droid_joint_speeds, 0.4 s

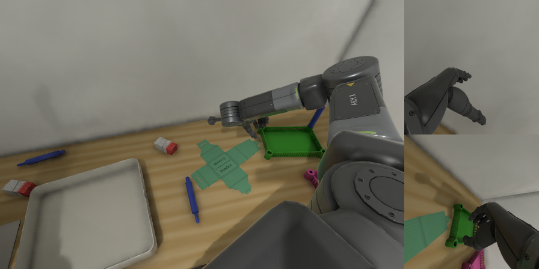R joints 82 66 -118 98 -140 91 -86, 359 -542 121, -41 -36 -84, 55 -83 9, 40, tips 15 20 125, 21 74 126, 4 74 126, -13 75 122, -28 77 109. L joints 55 28 -7 85 82 -57 57, 608 183 568, 14 -99 1, -99 -14 -5, 96, tips 15 12 123, 21 -106 124, 4 -106 125, -13 -107 122, -28 -104 102. Torso joints 381. Base. Head -36 48. Camera 55 -50 696, 54 -39 -74, -59 -81 0

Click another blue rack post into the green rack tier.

[0.00, 0.00, 0.00, 0.00, 0.00, 0.00, 0.00, 0.59, 0.000, 0.000, 0.000, 0.000, 0.000, 0.000, 0.000, 0.000, 0.000, 0.000, 0.000, 0.000, 0.000, 0.000, 0.000, 0.00, 0.00, 0.00, 0.00, 0.00, 0.00, 0.00, 0.00, 0.000, 0.000, 0.000, 0.000, 0.000, 0.000, 0.000, 0.000, 0.000, 0.000, 0.000, 0.000, 0.000, 0.000, 0.000, 0.000, 0.129, 0.213, 0.257, 0.00, 0.00]
